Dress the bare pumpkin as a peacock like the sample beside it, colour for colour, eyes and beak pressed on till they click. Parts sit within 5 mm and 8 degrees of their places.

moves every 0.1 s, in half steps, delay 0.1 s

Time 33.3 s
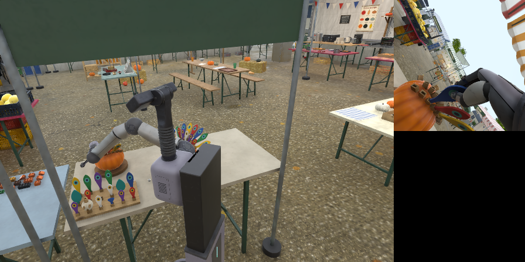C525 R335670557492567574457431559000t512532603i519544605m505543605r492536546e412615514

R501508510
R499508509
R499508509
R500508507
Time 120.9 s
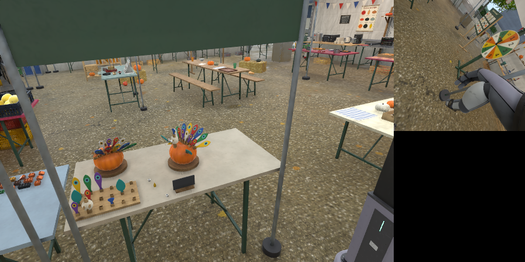C525 R854643470500600500599500489035t512515605i519563605m505563605r491534555e827601397

B500512500
B500516501
B500520500
B500524500
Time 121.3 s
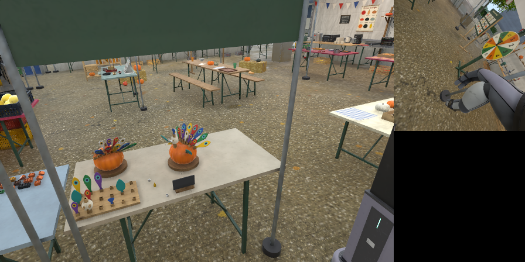C525 R853643476500600500599500489035t512515605i519563605m505563605r491534555e826601403

B500528500
B500532500
B500536500
B500539501
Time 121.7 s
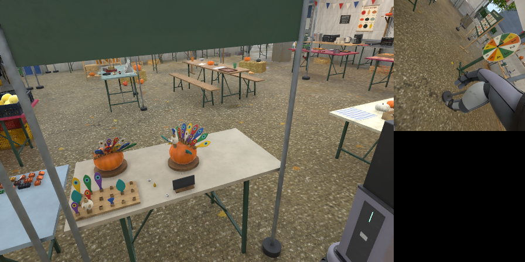C525 R850643489500600500599500489035t512515605i519563605m505563605r491534555e823601416

B500542501
B500546500
B500550500
B500553500
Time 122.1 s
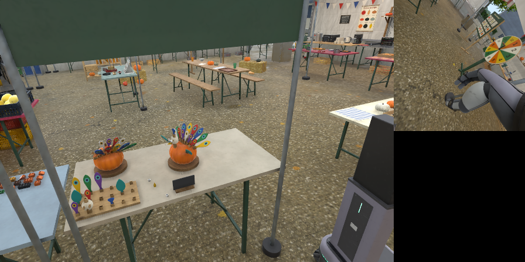C525 R846643508500600500599500489035t512515605i519563605m505563605r491534555e820601436

B500555501
B500558501
B500561501
B500564500
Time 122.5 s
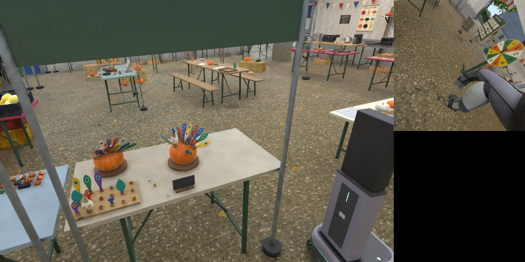C525 R842643533500600500599500490035t512515605i519563605m505563605r491534555e815601460

B500566500
B500568500
B500569501
B500571501
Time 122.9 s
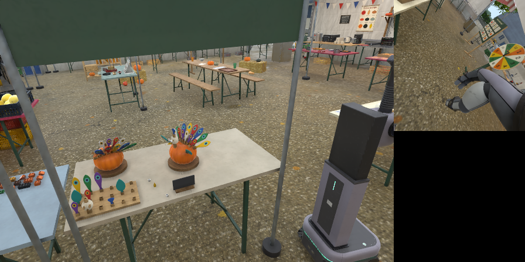C525 R836643562500600500599500490035t512515605i519563605m505563605r491534555e810601489

B500573501
B500574500
B500575500
B500576501
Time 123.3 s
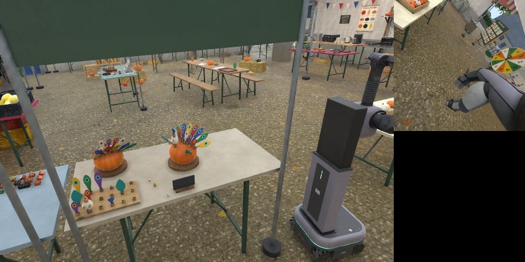C525 R831643589500600500599500490035t512515605i519563605m505563605r491534555e805601512

B500576501
B500577501
B500577501
B500577500
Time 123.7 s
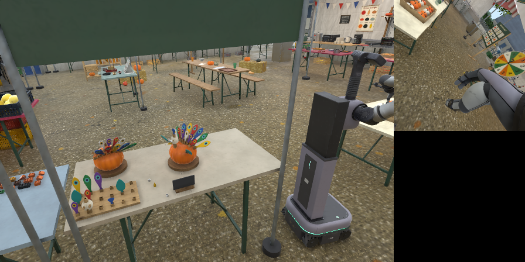C525 R823643626500600500600500490035t512515605i519563605m505563605r491534555e797602552

B500576500
B500576501
B500575501
B500574501
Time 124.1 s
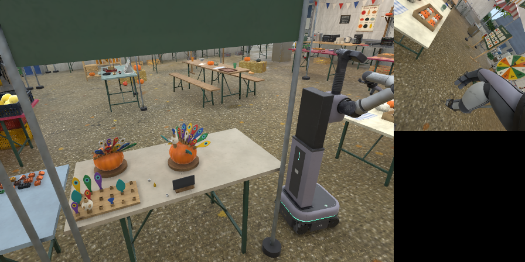C525 R818643654500600500600500490035t512515605i519563605m505563605r491534555e793602577

B500572500
B500571500
B500570501
B500568501
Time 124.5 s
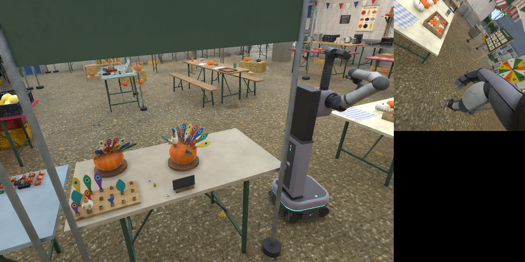C525 R811643689500600500600500490035t512515605i519563605m505563605r491534555e785602615

B500565500
B500563500
B500561501
B500558501
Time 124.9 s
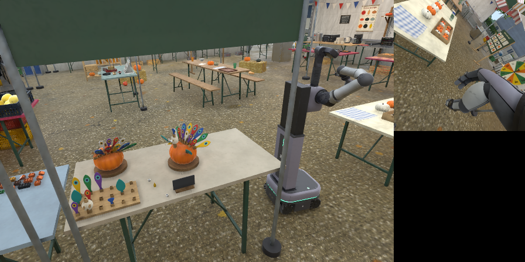C525 R805643716500600500600500491035t512515605i519563605m505563605r491534555e780602642

B500555500
B500552500
B500549501
B499546501
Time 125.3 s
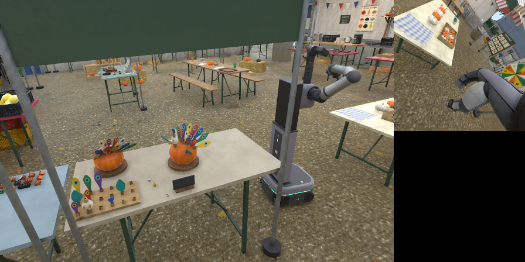C525 R800643738500600500600500491035t512515605i519563605m505563605r491534555e775602664

B499543500
B500539500
B501535500
B500531500
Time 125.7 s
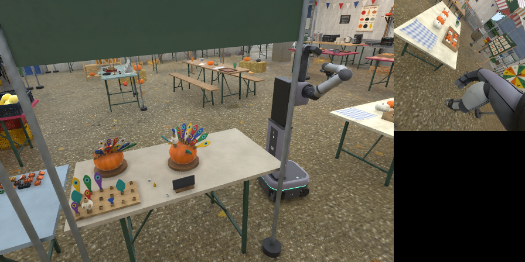C525 R797643755500600500600500491035t512515605i519563605m505563605r491534555e772602681

B500528500
B500524501
B500519501
B500515500
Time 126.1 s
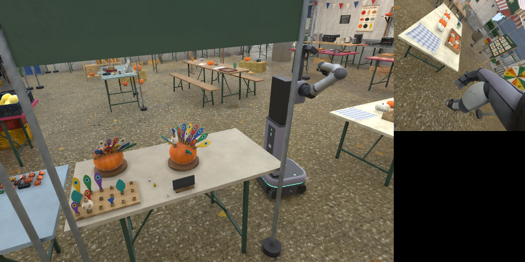C525 R795643766500600500600500491035t512515605i519563605m505563605r491534555e769602691

B500511500
B500507500
B500503500
B498502500
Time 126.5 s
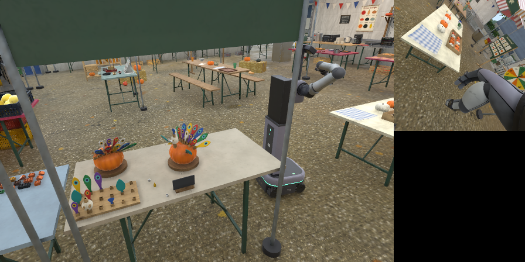C525 R794643769500600500600500491035t512515605i519563605m505563605r491534555e769602695

B493504500
B488508500
B483512499
B478516499
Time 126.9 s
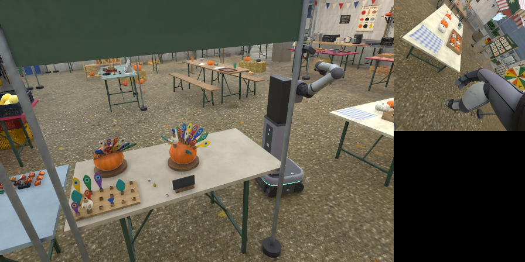C525 R791643770500600500600500491035t512515605i519563605m505563605r491534555e766602696

B473519499
B469521500
B464524500
B460527499
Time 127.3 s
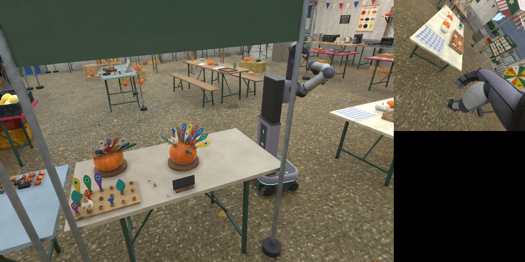C525 R777643776500600500600500491035t512515605i519563605m505563605r491534555e753601701

B456530499
B453532499
B450534499
B447536499
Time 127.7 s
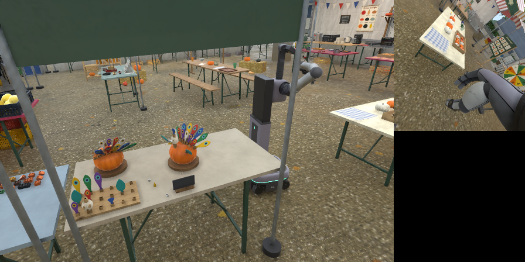C525 R752643786500600500600500490035t512515605i519563605m505563605r491534555e726601712

B444538499
B442539499
B441540498
B440541498
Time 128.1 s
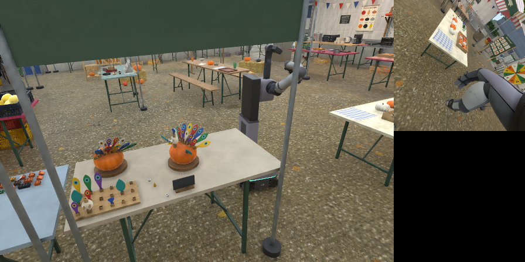C525 R728643795500600500600500490035t512515605i519563605m505563605r491534555e706601720

B439542499
B439542499
B439542499
B439541499
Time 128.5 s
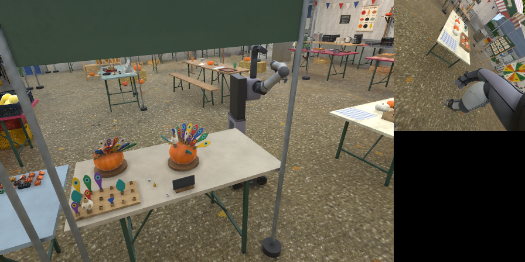C525 R699643808500600500599500490035t512515605i519563605m505563605r491534555e676602732

B439541499
B441540499
B443539499
B446537499
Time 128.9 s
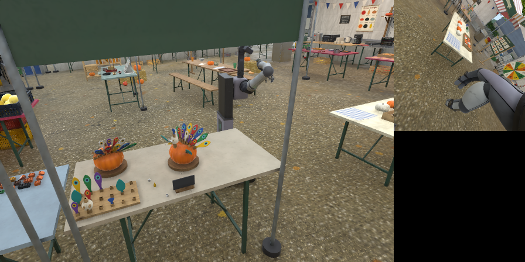C525 R666642821500600500599500489035t512515605i519563605m505563605r491534555e640602747

B448535498
B451533498
B454531499
B458529500
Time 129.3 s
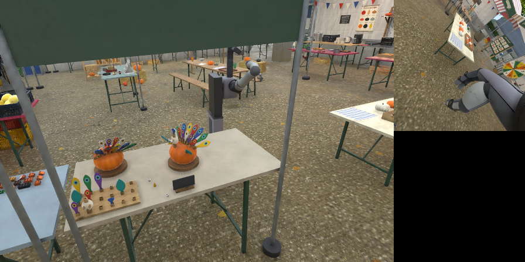C525 R643642831500600500599500489035t512515605i519563605m505563605r491534555e616602757

B462526500
B466523499
B471520499
B475517499
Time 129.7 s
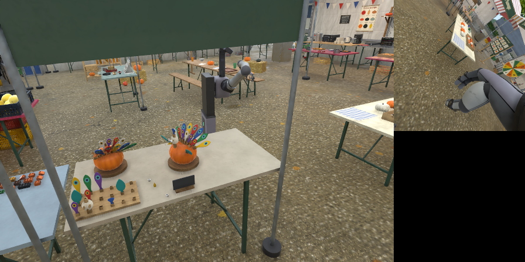C525 R626642838500600500599500489035t512515605i519563605m505563605r491534555e599602764

B480514500
B485510500
B490507500
hold
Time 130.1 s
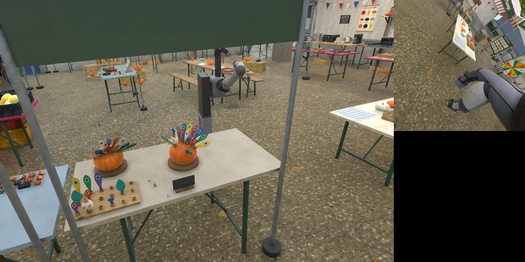C525 R618642841500600500599500489035t512515605i519563605m505563605r491534555e593602767

B498500500
B497498499
B493497499
B490496499
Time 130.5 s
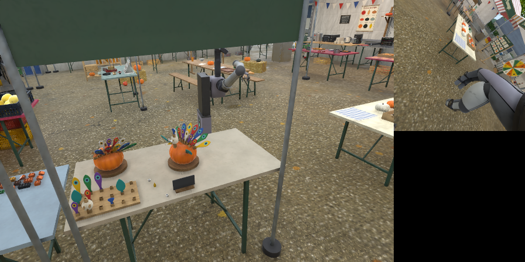C525 R618643841500600500599500489035t512515605i519563605m505563605r491534555e591602767

B486495498
B483494497
B480493497
B477491497
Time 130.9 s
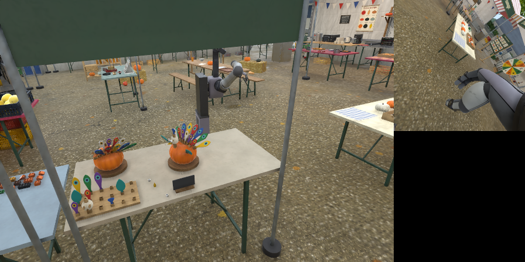C525 R612643837500600500599500488035t512515605i519563605m505563605r491534555e585602764

B474490497
B470489496
B467488495
B465486495
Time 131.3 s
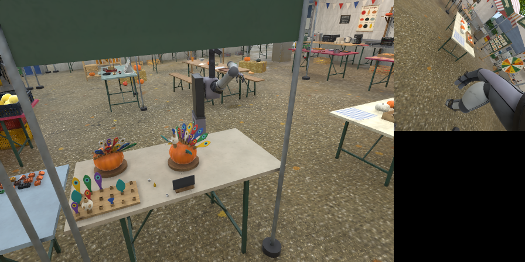C525 R599643828500600500599500487035t512515605i519563605m505563605r491534555e571602755

B462485495
B459484495
B457484494
B454483493
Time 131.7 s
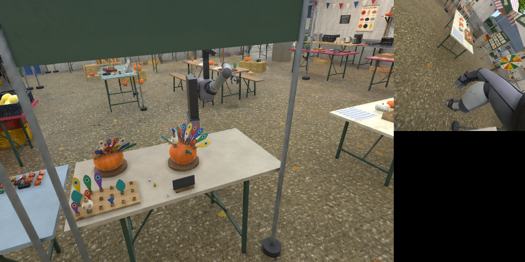C525 R583643817500600500599500485035t512515605i519563605m505563605r491534555e553602745

B451482493
B449480493
B447479493
B444479492
